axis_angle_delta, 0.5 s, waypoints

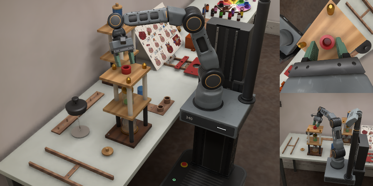R 358 -300 1227, 29 40 -87, 81 -59 0, 53. Base. Camera 1491 477 2006, -70 -44 -57, -51 86 -3

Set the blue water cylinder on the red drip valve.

position: -9.4 -0.9 1.2; rotation: -0.87 0.47 -0.18 7.6; gripper: 7.0
